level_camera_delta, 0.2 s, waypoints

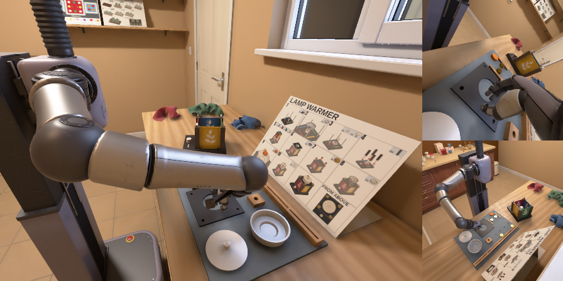R 35 407 391, 0 100 0, -37 0 93, 16, tips 13 25 104, 20 54 106, 5 53 105, -8 34 55. Base. Camera 458, 1 47 88, 100 -2 0

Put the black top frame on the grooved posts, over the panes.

R500500500500500500520t500479502i498523501m499485481r500500500 B500500500
